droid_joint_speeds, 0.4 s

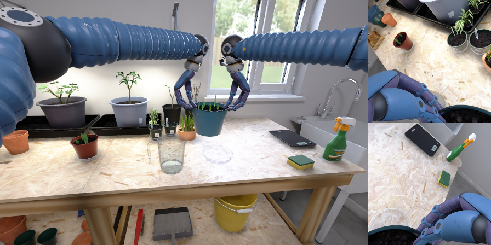R joints 140 38 -119 83 -70 104 -44, 797 -295 270, 7 37 -93, -16 -91 -38, 2, tips 15 32 145, 23 49 143, 6 49 143, -10 45 138. L joints 132 0 -110 58 116 -103 131, 827 -138 270, -7 -36 -93, -15 -92 36, 2, tips 14 -30 145, 23 -47 143, 6 -48 143, -11 -44 138. Torso joints 225. Camera 165 -16 444, 93 -13 -36, -13 -99 2

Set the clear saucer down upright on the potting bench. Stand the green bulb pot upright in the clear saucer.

[-0.04, 0.15, -0.08, 0.09, -0.07, -0.07, 0.10, 1.00, 0.000, 0.000, 0.000, 0.000, 0.000, 0.000, 0.000, 0.000, 0.000, 0.000, 0.000, 0.000, -0.32, -0.13, 0.38, -0.17, -0.43, -0.10, -0.07, 1.00, 0.000, 0.000, 0.000, 0.000, 0.000, 0.000, 0.000, 0.000, 0.000, 0.000, 0.000, 0.000, 0.000]
